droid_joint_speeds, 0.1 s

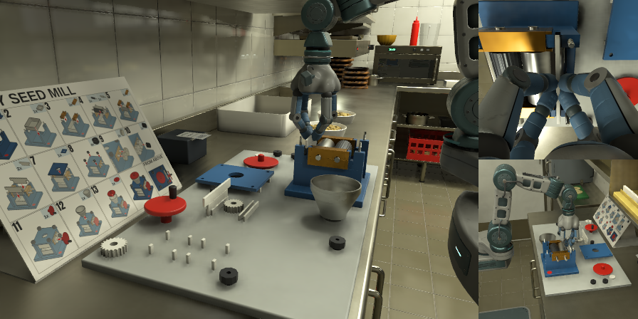R joints 62 -60 4 111 0 65 44, 466 -159 993, 0 0 -100, 69 -72 0, 7, tips 0 -13 156, 12 0 157, 0 13 157, -13 0 157. Torso joints 573. Base. Camera 308 717 1199, 35 -89 -30, -93 -37 1

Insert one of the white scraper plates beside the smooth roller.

[0.00, 0.00, 0.02, 0.03, 0.00, -0.06, 0.00, 1.00, 0.000, 0.000, 0.000, 0.000, 0.000, 0.000, 0.000, 0.000, 0.000, 0.000, 0.000, 0.000, 0.000, 0.000, 0.000, 0.00]
